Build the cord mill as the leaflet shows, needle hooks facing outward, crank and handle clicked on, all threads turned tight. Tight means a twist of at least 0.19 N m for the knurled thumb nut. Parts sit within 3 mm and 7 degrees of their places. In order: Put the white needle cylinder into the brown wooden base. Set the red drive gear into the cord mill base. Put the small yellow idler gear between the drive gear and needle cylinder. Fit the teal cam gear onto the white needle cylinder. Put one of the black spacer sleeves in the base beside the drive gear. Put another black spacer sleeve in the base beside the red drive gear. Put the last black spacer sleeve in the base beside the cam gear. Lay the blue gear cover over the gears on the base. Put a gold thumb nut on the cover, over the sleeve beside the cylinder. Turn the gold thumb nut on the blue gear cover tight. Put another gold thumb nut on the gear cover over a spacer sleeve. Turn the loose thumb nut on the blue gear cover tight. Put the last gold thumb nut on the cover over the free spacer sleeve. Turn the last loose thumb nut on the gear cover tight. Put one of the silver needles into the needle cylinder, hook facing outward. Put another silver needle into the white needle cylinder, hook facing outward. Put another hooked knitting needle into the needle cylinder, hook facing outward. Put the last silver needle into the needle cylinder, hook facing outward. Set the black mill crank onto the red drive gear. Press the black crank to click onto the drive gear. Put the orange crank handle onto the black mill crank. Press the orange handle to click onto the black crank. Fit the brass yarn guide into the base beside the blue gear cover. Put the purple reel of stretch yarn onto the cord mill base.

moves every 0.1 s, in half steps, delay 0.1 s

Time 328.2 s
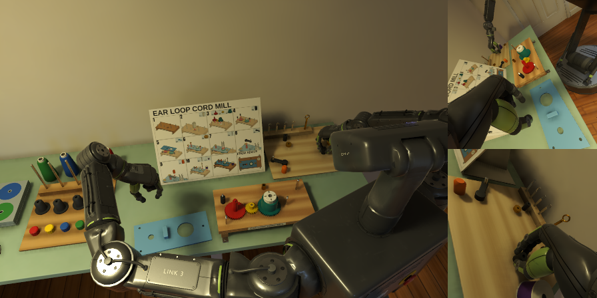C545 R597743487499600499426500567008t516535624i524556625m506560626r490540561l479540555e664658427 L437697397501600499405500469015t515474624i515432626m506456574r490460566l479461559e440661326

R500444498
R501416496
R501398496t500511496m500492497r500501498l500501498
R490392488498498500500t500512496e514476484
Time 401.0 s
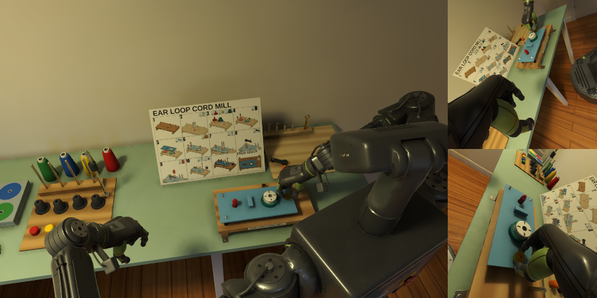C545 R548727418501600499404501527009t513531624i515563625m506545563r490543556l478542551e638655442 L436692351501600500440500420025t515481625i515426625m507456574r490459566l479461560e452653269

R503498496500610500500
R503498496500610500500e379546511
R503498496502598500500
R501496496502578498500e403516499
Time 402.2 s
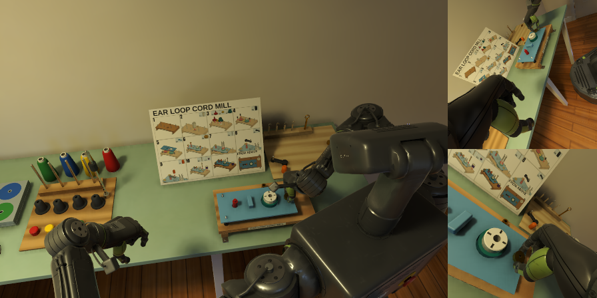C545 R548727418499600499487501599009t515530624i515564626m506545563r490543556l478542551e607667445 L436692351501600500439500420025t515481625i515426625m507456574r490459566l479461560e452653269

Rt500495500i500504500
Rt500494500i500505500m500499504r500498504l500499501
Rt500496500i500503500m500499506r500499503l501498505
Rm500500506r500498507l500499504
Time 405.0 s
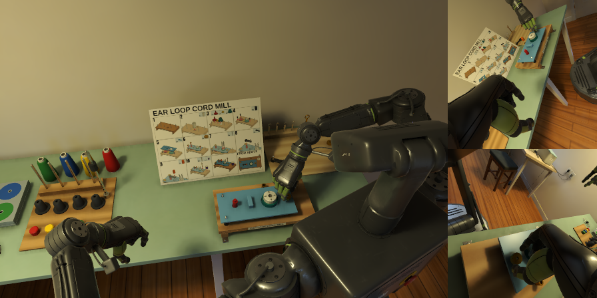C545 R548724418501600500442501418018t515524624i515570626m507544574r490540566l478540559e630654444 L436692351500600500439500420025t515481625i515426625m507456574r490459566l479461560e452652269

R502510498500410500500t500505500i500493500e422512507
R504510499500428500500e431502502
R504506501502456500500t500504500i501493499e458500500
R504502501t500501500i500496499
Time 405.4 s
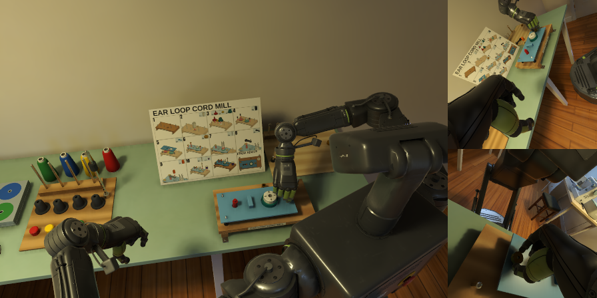C545 R548726418500600500504500400012t515527624i515565626m507544574r490540566l478540559e614657445 L435692351501600500440500420025t515481625i515426625m507456574r490459566l479461560e452653269

R504500501500498500500t500507498i501491497m500500499r500501499l501500499
Rt501513496i502485495m500500497r500500497l501500497
Rt502516495i503482494
R502500500500502500500m500500497r500500497
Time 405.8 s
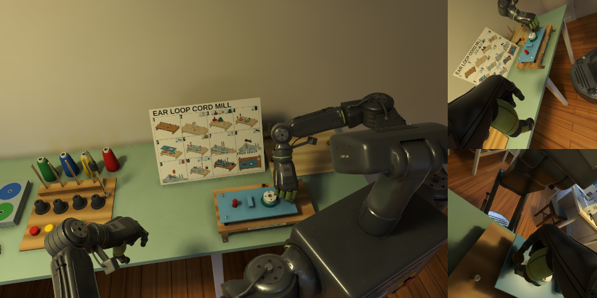C545 R548726418500600500512500401009t515529624i515563625m507544573r490540565l479540558e612658445 L436692351501600500440500420025t515481625i515426625m507456574r490459566l479461560e452653269

R502500498500520500500m500500497r500500497l500500498
R504498501500546500500m500500497l500500498
R504498501500572500500t502516495m500500497r500500497l500500498
R504500501502592500500m500500497r500500497l500501498e579488495
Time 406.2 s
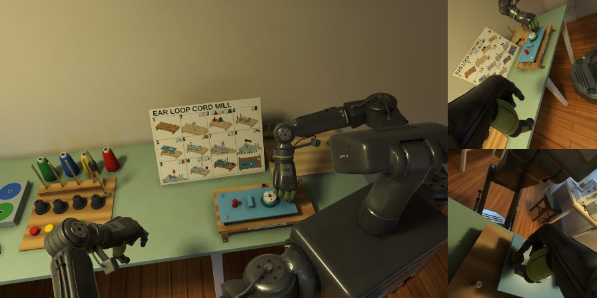C545 R548726418501600500495500400009t515529624i515562625m507544569r490540561l479540555e616658445 L435692351501600500439500420025t515481625i515426625m507456574r490459566l479461560e452653269

R504500501502602500500
R504498501500602502500m500500497r500501498l500501498e571470486
R504498499500586502500
R504500499500568502500m500500497r500501498l500501498e528456490
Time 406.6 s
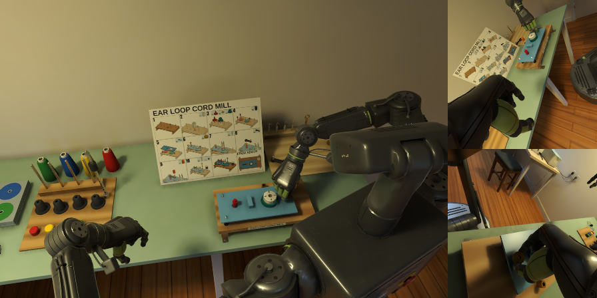C545 R548726418501600501431501427009t514529624i515562625m507544566r490540558l478541553e632654443 L436692351501600500440500420025t515481625i515426625m507456574r490459566l479461560e452652269

R504500499500558502500
R504498499500556500500e499452494
R505498497498554500500m500501499r499502499
R505500497498550500500
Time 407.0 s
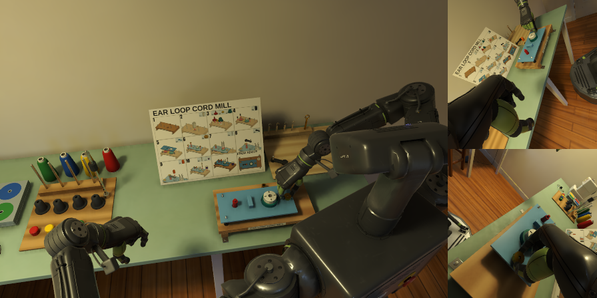C545 R548726418501600500406501466009t514529624i515562625m507544564r490541557l478542551e636645442 L435692351501600500440500420025t515481625i515426625m507456574r490459566l479461560e452653269

R505500497500550500500
R505500497500552500500
R505500497500566500500
R505500497500582500500t505515496e483556508
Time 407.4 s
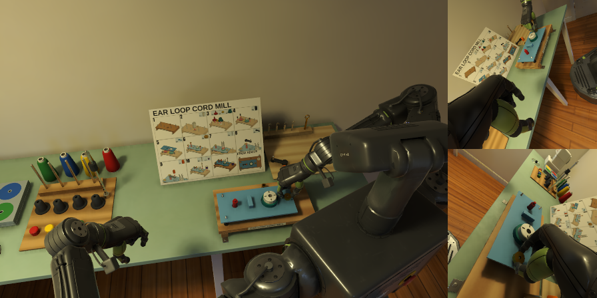C545 R548726418501600499400501503009t513530624i515562625m507545563r490543556l478542551e639649441 L436692351501600500440500420025t515481625i515426625m507456574r490459566l479461560e452652269

R505498497500594500500
R503498496500600500500e421542519
R503500496500602500500
R503500494500602500500e385544510
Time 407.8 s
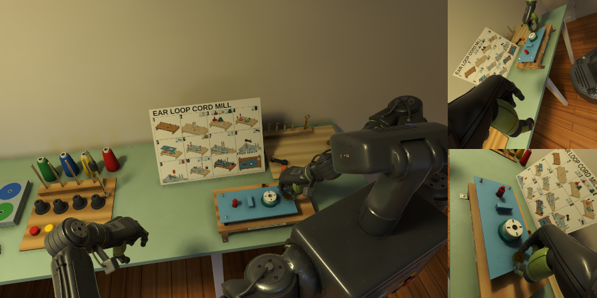C545 R548726418500600498423501564009t515530624i515562625m507545563r490543556l478542551e630660444 L436692351501600500440500420025t515481625i515426625m507456574r490459566l479461560e452653269

R503498494500590500500
R501498494500574498500e408516497
R501498494500546498500e436496497
R501498496502520498500
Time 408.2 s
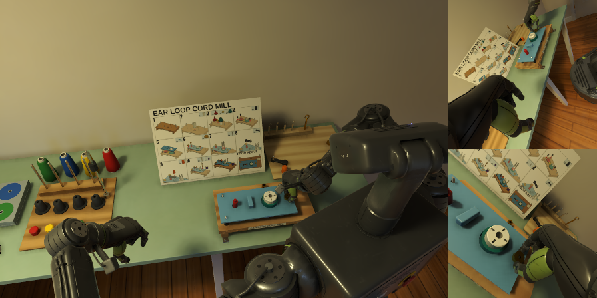C545 R548726418499600498479501598009t515530624i515563626m507545563r490543556l478542551e610667445 L435692351501600500439500420025t515481625i515426625m507456574r490459566l479461560e452653269

hold
hold
Rt504513496i503484495
Rt502506499i501493498e494490501
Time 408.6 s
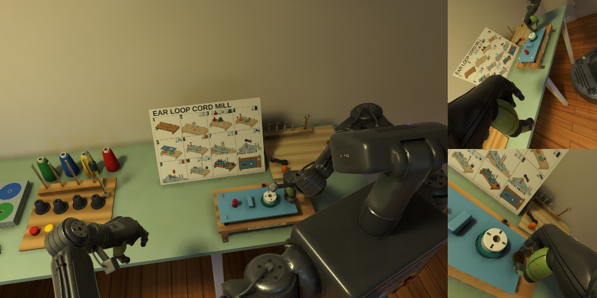C545 R548726418500600500488500599009t515530624i515563626m507545563r490543556l478542551e606666444 L436692351501600500439500420025t515481625i515426625m507456574r490459566l479461560e452653269

R501498496t500499500i500501500
Rt500497500i500503500e494488501
Rt500495500i500504500
Rt500494500i500505499m500500502r500498502l500499501
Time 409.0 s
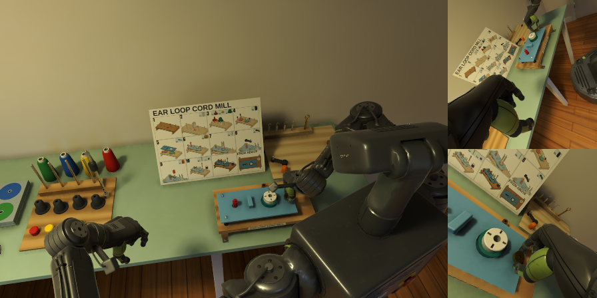C545 R548726418500600499487501599012t515529624i515566626m507545563r490543556l478542551e606664445 L436692351501600500440500420025t515481625i515426625m507456574r490459566l479461560e452653269

Rt500497500i500505499m500498507r500498506l500500503
Ri500502500m499498507r500500505l500499504
Rm499499508r500500503
Rr500500502l501498505
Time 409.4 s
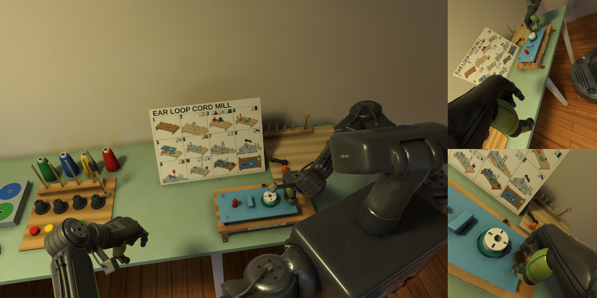C545 R548726418500600499487501599018t515524624i515571625m507543568r490541560l478541554e605664445 L436692351501600500440500420025t515481625i515426625m507456574r490459566l479461560e452653269

R502496500500498500500m500500502r500500502l501498503e498486502
R502494500500480500500m500500502r500500502l501499503e512470504
R500490498500454502500r500500502
R502488498500428502500r500500502l500500502
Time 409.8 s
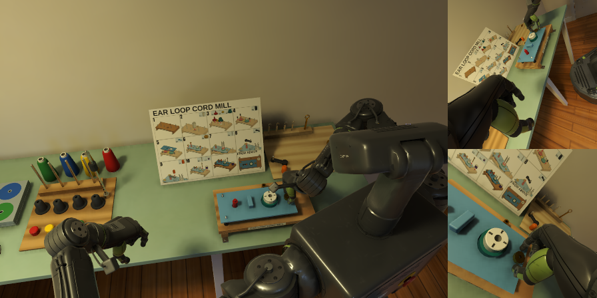C545 R548726418500600499481501598018t515524624i515570626m506543573r490541563l478539558e606661445 L435692351501600500439500420025t515481625i515426625m507456574r490459566l479461560e452653269

R504488499500408500500r500500502
R504490501500396500500
R502494500500392500500r500499501
R500496500500400502500
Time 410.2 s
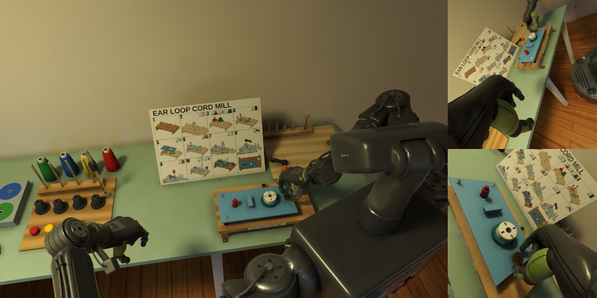C545 R548724417501600499427502568018t515524624i515570626m506543574r490541565l478539560e626654444 L436692351501600500439500420025t515481625i515426625m507456574r490459566l479461560e452652269

R500496500500410502500e547450484
R500496500500420502500
R500496502500436502500
R500498502500452502500
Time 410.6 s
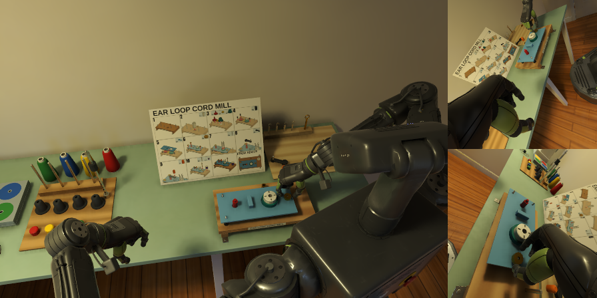C545 R548724417501600499400502506018t515524624i515570626m506543574r490540566l478539560e637644441 L436692351501600500440500420025t515481625i515426625m507456574r490459566l479461560e452653269

R502498500500458500500
R502498502500460500500
R500498502502460500500e495508503
R502500500500452500500e521566511
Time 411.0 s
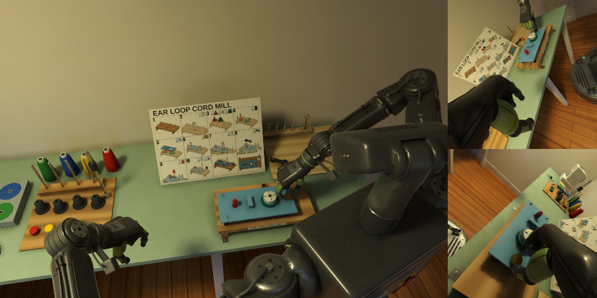C545 R548724417501600500404501473018t515524624i515570626m506543574r490540566l478539560e632634440 L435692351501600500440500420025t515481625i515426625m507456574r490459566l479461560e452653269

R504500499500440500500e522592513
R504498499500434502500e498582512
R504498499500422500500
R502498500500406500500
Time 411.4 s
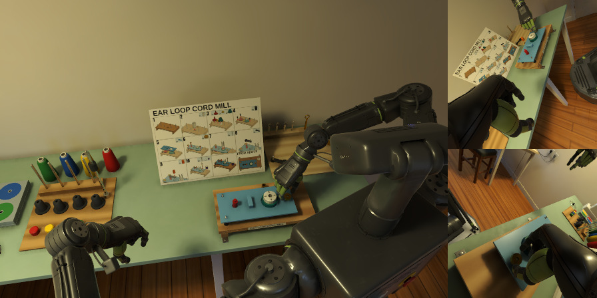C545 R548724417501600500423501437018t515524624i515570626m506543574r490540566l478539560e634649443 L436692351500600500439500420025t515481625i515426625m507456574r490459566l479461560e452653269

R500500498500396500500
R500500498500394500500e408514511
R502502498500392500500 Le500502500
R504506501502392500500i500498500e405500499
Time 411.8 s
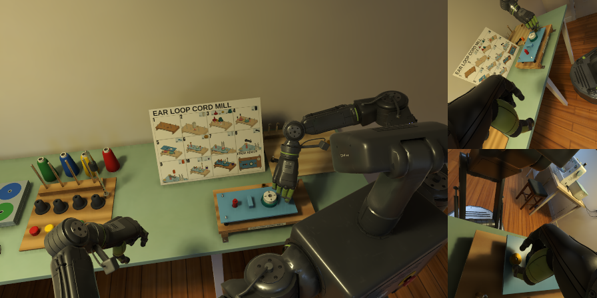C545 R548724417500600500485500401018t515524624i515570626m506543574r490540566l478539560e619656445 L435692351501600500440500420025t515481625i515426625m507456574r490459566l479461560e452652269

R504512499502404500500t500503501i500494500
R502510500502422500500
R504508501502450498500t500504501i500494500
R504502501502478498500t500505500i500494500
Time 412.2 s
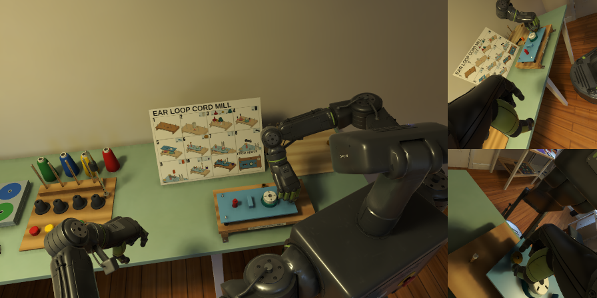C545 R548726417500600500553500415014t515526625i515566626m506543574r490540566l478539560e602657445 L435692351501600500440500420025t515481625i515426625m507456574r490459566l479461560e452653269

Rt500506500i500499500
Rt500504499i500496499
Rt501509497i502490497m500500498r500500498l501500498
Rt502514496i503484495m500500497r500500497
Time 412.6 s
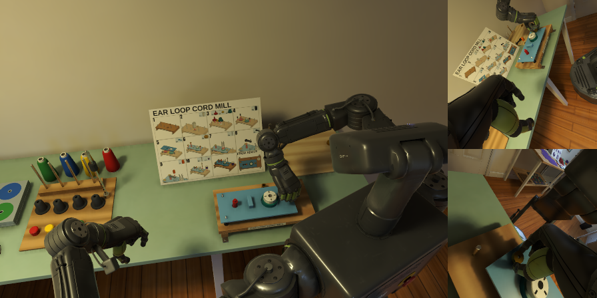C545 R548726418500600501561501421010t515529625i515564626m506543574r490540566l478539560e599657444 L436692351501600500440500420025t515481625i515426625m507456574r490459566l479461560e452653269

R502500500500518502500t502516495i503483494m500500497l501501497e510494503
R504500501500544502500t502517495i503482494m500500497r500500497
R504498501500572500500m500500497r500500497l501500497
R504498501500594500500i502483494m500500497l501500498e578502507
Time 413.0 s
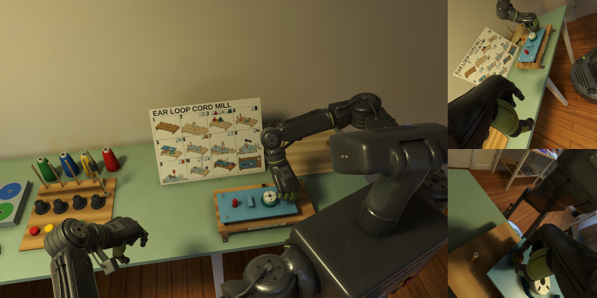C545 R548727417500600501542501409008t513530624i516562625m506543570r490540562l479540557e603657445 L435692351501600500440500420025t515481625i515426625m507456574r490459566l479461560e452653269

R504498501498608500500t505517495m500500497r500500497l500500498
R504498501498612502500m500500497l500500498e597494499
R504498501500612502500
R506498499500610500500t506517495m500500497r500501498l500501498e589476486
